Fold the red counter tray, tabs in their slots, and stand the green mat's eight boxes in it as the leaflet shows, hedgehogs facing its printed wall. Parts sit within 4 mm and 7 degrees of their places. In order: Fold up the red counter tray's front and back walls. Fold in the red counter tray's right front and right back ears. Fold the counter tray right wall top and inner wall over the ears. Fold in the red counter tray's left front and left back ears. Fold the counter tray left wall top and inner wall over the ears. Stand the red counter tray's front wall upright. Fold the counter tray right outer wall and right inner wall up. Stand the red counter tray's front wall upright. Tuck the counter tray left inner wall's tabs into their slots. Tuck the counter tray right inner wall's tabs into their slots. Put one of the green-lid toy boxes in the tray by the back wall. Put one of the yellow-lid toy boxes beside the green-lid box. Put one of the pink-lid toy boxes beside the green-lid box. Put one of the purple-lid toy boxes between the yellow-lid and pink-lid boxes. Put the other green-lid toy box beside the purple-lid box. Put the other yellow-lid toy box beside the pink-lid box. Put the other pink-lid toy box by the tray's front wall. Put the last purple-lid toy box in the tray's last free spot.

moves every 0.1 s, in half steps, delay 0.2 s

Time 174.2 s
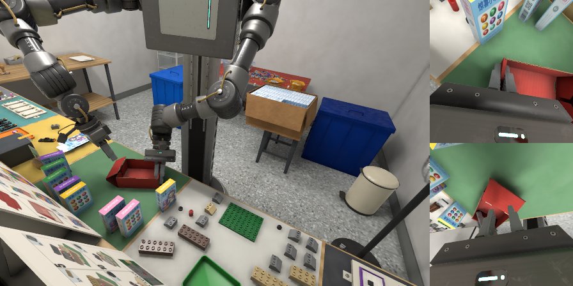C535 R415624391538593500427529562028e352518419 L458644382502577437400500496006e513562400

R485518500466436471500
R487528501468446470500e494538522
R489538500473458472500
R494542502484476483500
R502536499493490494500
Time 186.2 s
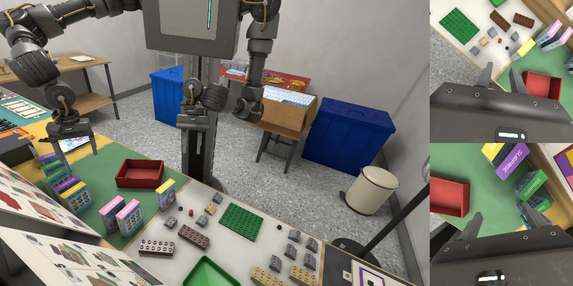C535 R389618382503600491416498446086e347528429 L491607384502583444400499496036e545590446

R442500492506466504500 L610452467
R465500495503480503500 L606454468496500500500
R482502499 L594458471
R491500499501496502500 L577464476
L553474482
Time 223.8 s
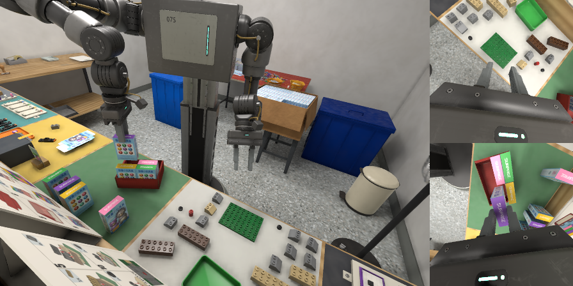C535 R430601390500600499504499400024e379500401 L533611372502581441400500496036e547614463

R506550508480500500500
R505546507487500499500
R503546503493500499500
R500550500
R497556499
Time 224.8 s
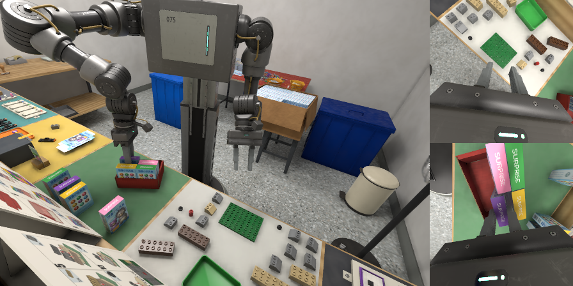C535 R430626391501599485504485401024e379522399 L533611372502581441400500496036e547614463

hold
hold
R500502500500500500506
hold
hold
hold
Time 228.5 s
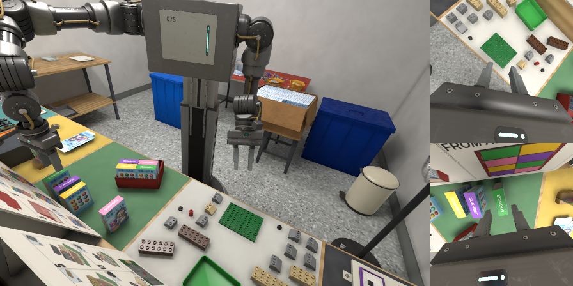C535 R379618368500600500407500537043e353520415 L533611372502581441400500496036e547613463

hold
hold
R500518500500498500500
R500538500
R500544500500498500500
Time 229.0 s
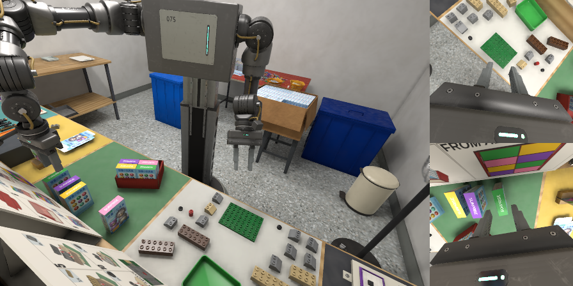C535 R379618368500600500407500538043e353520415 L533611372502581441400500496036e547613463

R500538500
R500522500
hold
hold
hold
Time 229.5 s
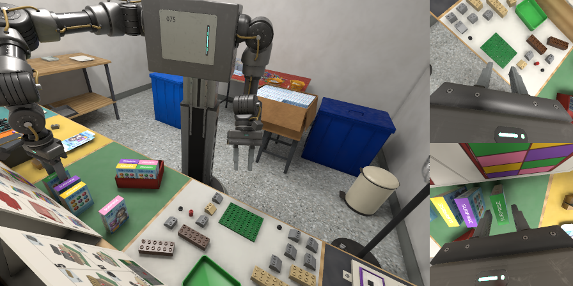C535 R379627368500600500407500537043e354526414 L533611372502581441400500496036e547613463

R500500500500500500497
hold
hold
R501500502500500500497
hold
R500500500500500500497
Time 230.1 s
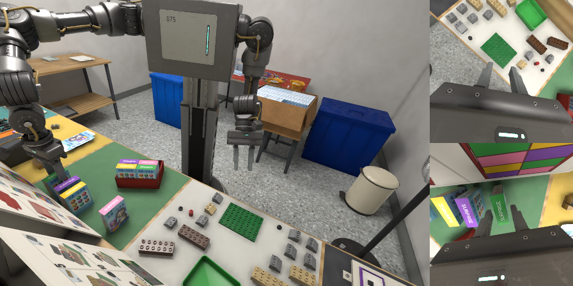C535 R379627368500600500407500536040e354526414 L533611372502581441400500496036e547613463

hold
R500500500500500500497
hold
R500498500500500500497
hold
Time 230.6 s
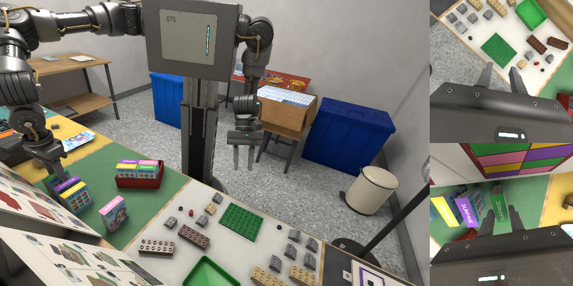C535 R379627368500600500407500536031e354526414 L533611372502581441400500496036e547613463

R500500500500500500497
hold
R501500502500500500497
hold
R500500500500500500497
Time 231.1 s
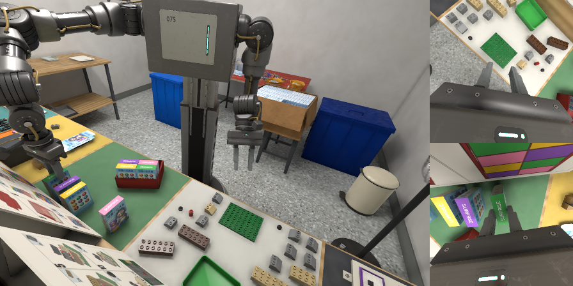C535 R379627368500600500407500537025e354526414 L533611372502581441400500496036e547613463

R500498500
R500484500500500500497
R500466500
R500450500
R503438501
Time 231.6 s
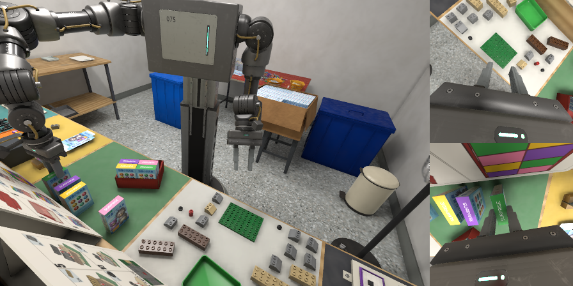C535 R379625368500600500407500536024e354525414 L533611372502581441400500496036e547613463

R508422503501504502500
R519412509501512502500
R547422524500528500500e500442504
R573440539502544499500e509450496
R590464549502556499500e525462483
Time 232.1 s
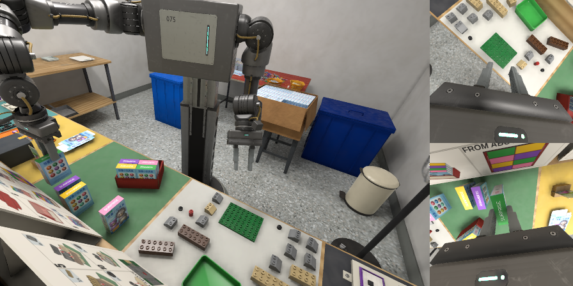C535 R382606369500600499409500543024e352515416 L533611372502581441400500496036e547613463

R601482553500562500500e537472474
R606496555502564499500e543488469
R606498555502566499500e553490462 Le499504498
R606500555502568499500e564486457
R603500554500564500500e573490456
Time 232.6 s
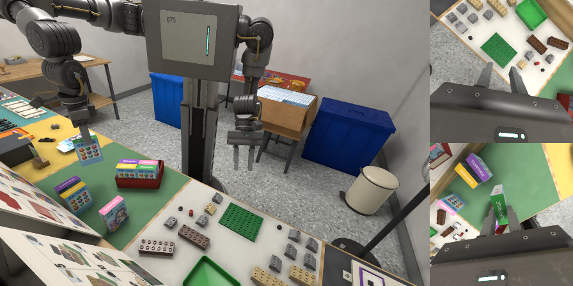C535 R407599383500600500444500583024e358506412 L533612372502581441400500496036e547614463

R594504552500558500500
R579506543501548497500
R550506525501532497500
R523504512502516499500
R509500505500506500500
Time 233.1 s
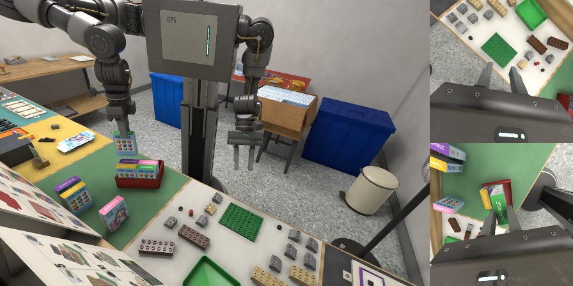C535 R431600396500600500491500600024e375505401 L533611372502581441400499496036e547614463

hold
hold
hold
R499522503495500498500
R499544507487500499500
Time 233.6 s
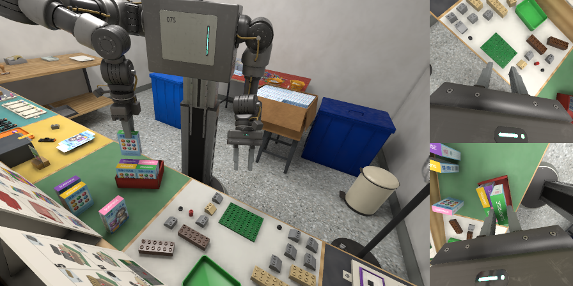C535 R433600396500600500496500600024e378506400 L533611372502581441400500496036e547614463

R498552510482500499500
R498548510480500500500
R499546507485500500500
R500546504
R497552499
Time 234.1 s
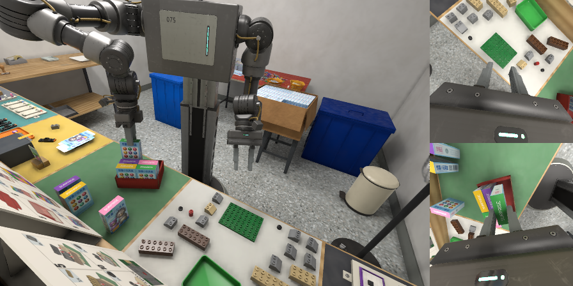C535 R432611398501599487496513599024e378514399 L533611372502581441400500496036e547614463

R495556498e499544503
R495550498
R499538498
R500522500
R500510500
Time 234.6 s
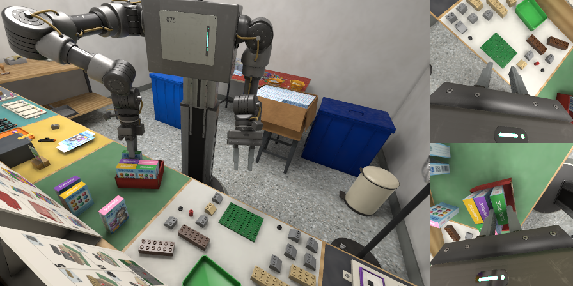C535 R432625398500599486496514599024e379526399 L533611372502581441400500496036e547614463

hold
hold
R500502500500500500506
hold
hold
hold
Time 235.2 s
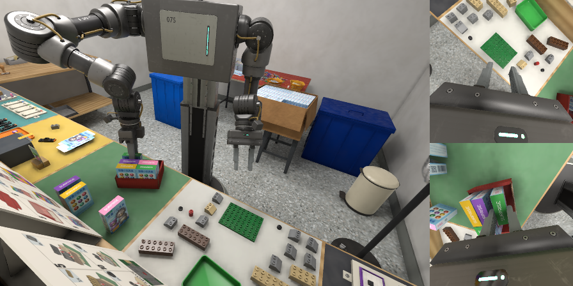C535 R432627398500599485496515599024e379529399 L533611372502581441400500496036e547614463

R498496501491500499500
R494488501478500499500
R494486496473500498500
R497488488478500499500
R498482486494500501500
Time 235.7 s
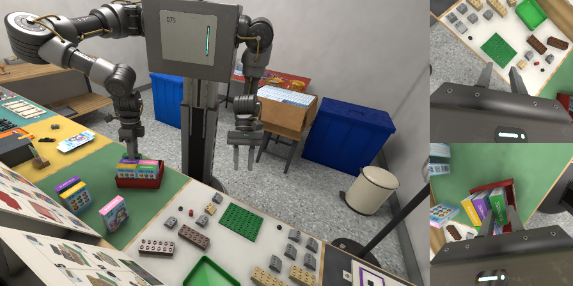C535 R431626398501598478496522597030e378529400 L533611372502581441400500496036e547614463

R498464490514500503500
R500460496520500502500
R502478499513500501500
R500494500
hold
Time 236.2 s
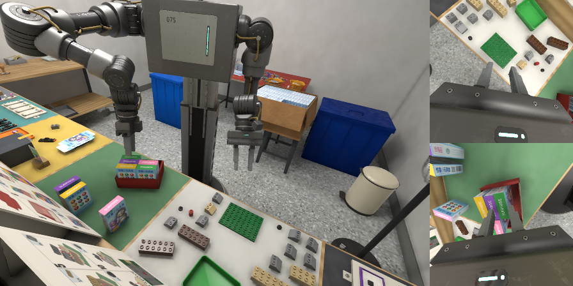C535 R431619395500597477496523597030e378523399 L533611372502581441400500496036e547614463

hold
hold
R476500464505472502500e461488516
R450500428511444506500
R434500406512430508500
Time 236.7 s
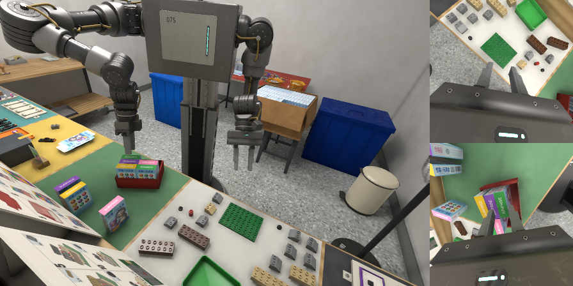C535 R431618395500598479496521598030e378522399 L533611372502581441400500496036e547614463

R433500404511428506500
R435498404511428506500
R436498406512428508500e516480491
R443498416509434507500e536478483
R449498426509444505500 Le500500500
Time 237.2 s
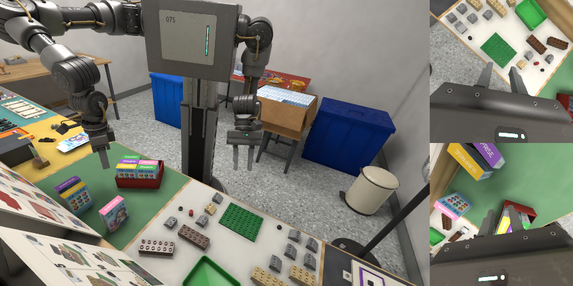C535 R415619373503600491441509580030e367518404 L532611372502581441400500496036e547614463

R462500447506460504500
R475498467502476504500
R488502488502486504500
R495500493
hold
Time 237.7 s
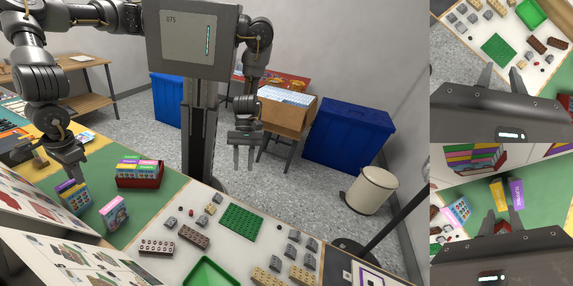C535 R404618356501600500412501548030e376514400 L533611372502581442400500496036e547613463

hold
hold
R500498500
hold
hold
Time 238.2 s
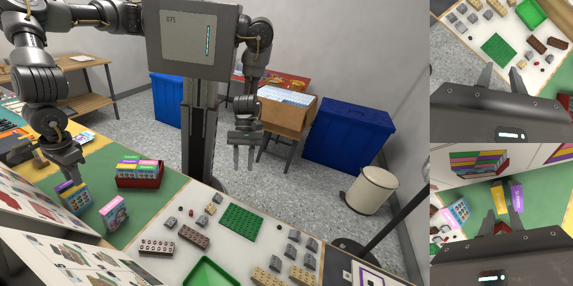C535 R403618355500600500411500546030e377514400 L533611372502581441400500496036e547614463

hold
R500504500
R499520498
R498536494
R498542494
R499536498
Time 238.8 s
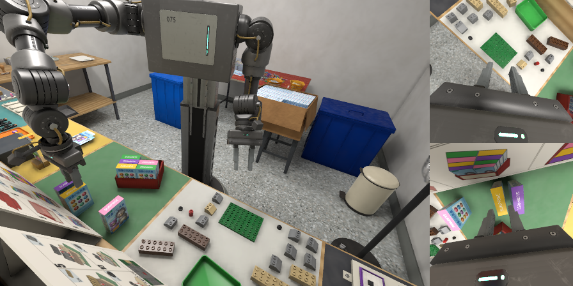C535 R403621355500600500411500546030e377516399 L533611372502581441400500496036e547614463

R500522500
hold
hold
hold
R500500500500500500497
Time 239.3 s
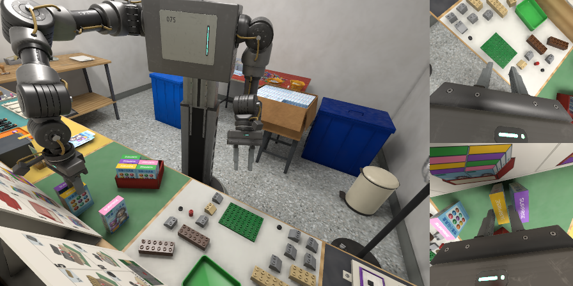C535 R403627354500600500411500546030e379521399 L533611372502581441400500496036e547614463

hold
hold
R500498500500500500497
hold
R500500500500500500497
hold
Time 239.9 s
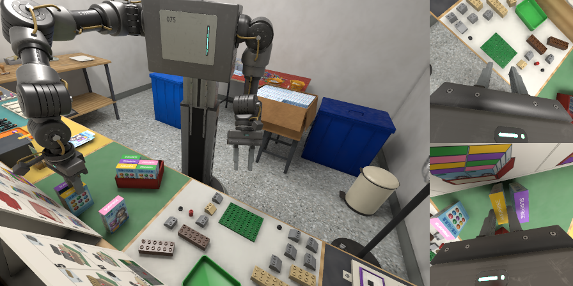C535 R403627354500600500411500546025e379521399 L533611372502581441400500496036e547614463

R500500500500500500497
R500490500
R500472500500500500497
R500454500
R501444502
R506430504500504500500
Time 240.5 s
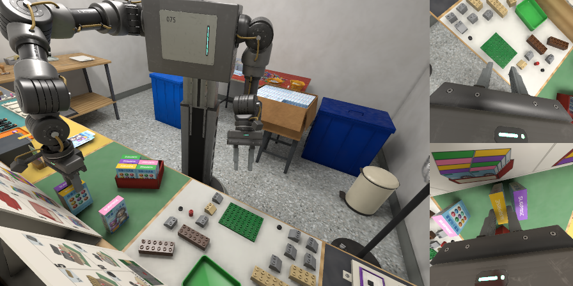C535 R403624354500600500411500546024e379520399 L533611372502581441400500496036e547614463

R514412512500508500500
R531414528500520500500
R556430550500534500500
R577456569500548500500
R587478578502554499500e511494495
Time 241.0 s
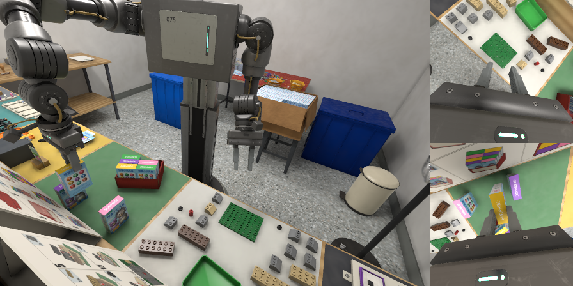C535 R407604358500600500416500555024e375506401 L533611372502581441400500496036e547614463

R591494581502556499500e521504489
R593500582502558499500e534508483
R597502585502560499500
R596500583500560500500e562498476
R590502579500556500500e575488477
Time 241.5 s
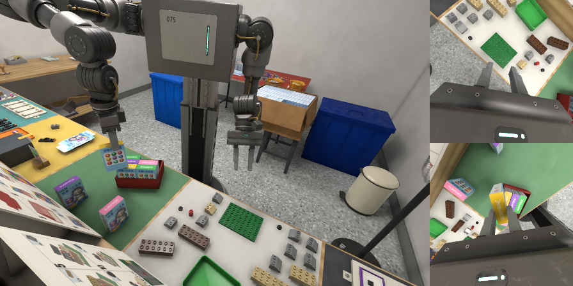C535 R430599379500600500453500588024e378504400 L533611372502581441400500496036e547613463

R577504569502548499500e572496480
R556504550502536499500
R532504530502522499500
R512502512
hold
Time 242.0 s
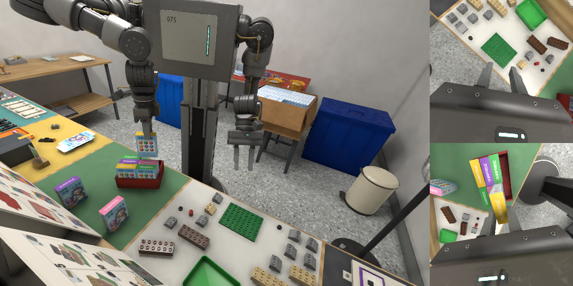C535 R450600396500600499494501600024e395504395 L533611372502581441400499496036e547613463

R501500502
hold
hold
R499522503493500499500
R496544506487500499500
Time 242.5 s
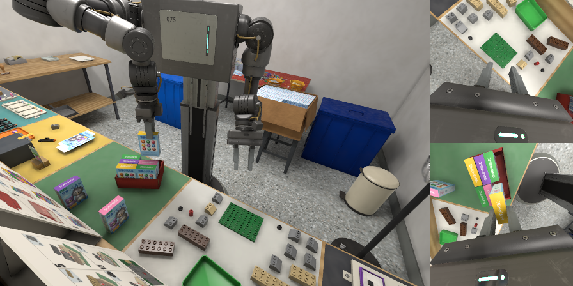C535 R451600397500600500495500600024e396505394 L533611372502581441400500496036e547613463

R493552509482500499500
R493548509480500500500
R495546509485500500500
R499546503
R499552498
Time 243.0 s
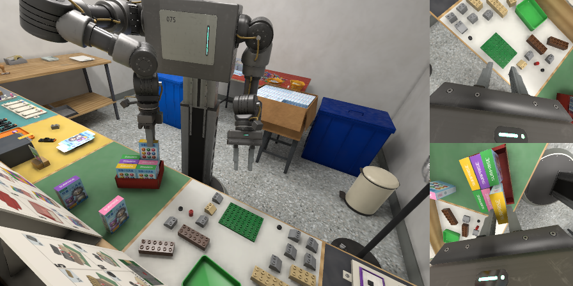C535 R450611399501599487495513599024e398513393 L533611372502581441400500496036e547613463

R499556498e504544500
R502548499
R502538499
R502522499
R498512501
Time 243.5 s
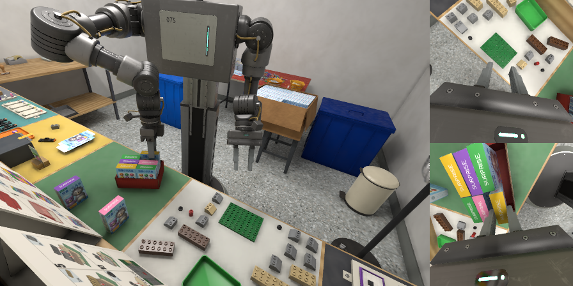C535 R450625399500599486496514599024e399525393 L533611372502581441400500496036e547614463

hold
hold
hold
R500500500500500500506
hold
hold
